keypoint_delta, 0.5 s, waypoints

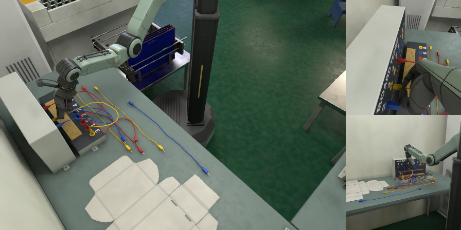R -498 856 674, -12 79 -59, -44 49 75, 0, tips 21 43 129, 24 67 132, 8 52 82, -13 49 73. Base. Camera 1761, 0 78 63, 100 0 0

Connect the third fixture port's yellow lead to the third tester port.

R485500486501498496497503503t507530480i507471477m500501495r500502494 B500500500
